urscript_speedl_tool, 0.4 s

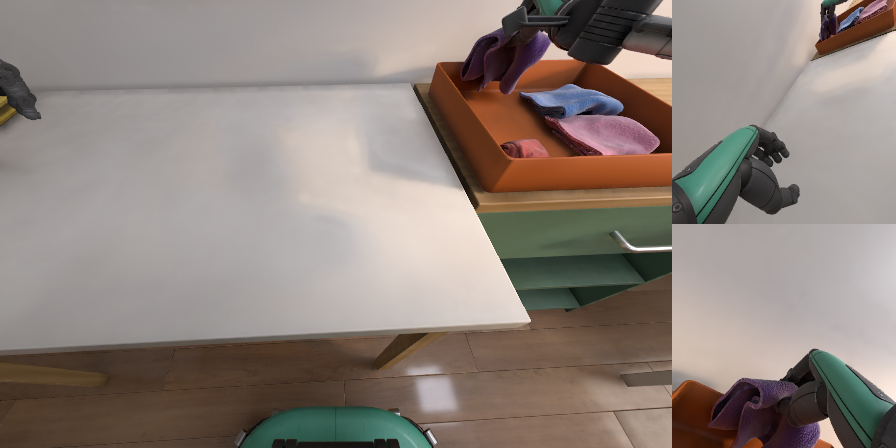R 345 155 575, 9 71 70, 9 -71 70, 4, tips 13 34 125, 21 53 126, 1 52 128, -13 48 122, -28 49 110. L -404 158 269, 9 99 12, -52 15 -84, 40, tips 15 -20 124, 21 -74 125, 4 -74 125, -13 -75 122, -28 -77 109. Base. Head 0 32. Camera 1086, 0 81 59, 100 0 0

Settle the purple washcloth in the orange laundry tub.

speedl(in_tool([-0.003, -0.041, 0.027, 0.00, 0.00, 0.00]), a=5) # right
rq_move(255) # right
set_thumb([0.000, 0.000, 0.000]) # right
set_index([0.000, 0.000, 0.000]) # right
set_middle([0.000, 0.000, 0.000]) # right
set_ring([0.000, 0.000, 0.000]) # right
set_little([0.000, 0.000, 0.000]) # right
speedl(in_tool([0.000, 0.000, 0.000, 0.00, 0.00, 0.00]), a=5) # left
rq_move(149) # left
set_thumb([0.000, 0.000, 0.000]) # left
set_index([0.000, 0.000, 0.000]) # left
set_middle([0.000, 0.000, 0.000]) # left
set_ring([0.000, 0.000, 0.000]) # left
set_little([0.000, 0.000, 0.000]) # left
set_base([0.000, 0.000, 0.000])
set_head([0.00, 0.00])
